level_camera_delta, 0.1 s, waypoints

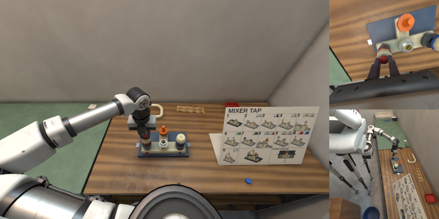R -91 495 327, 0 100 0, 100 0 0, 22. Base. Head 11 45. Camera 1445, 0 70 71, 100 0 0

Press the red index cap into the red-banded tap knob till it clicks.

R500497500500500500478 B500500500 E501500
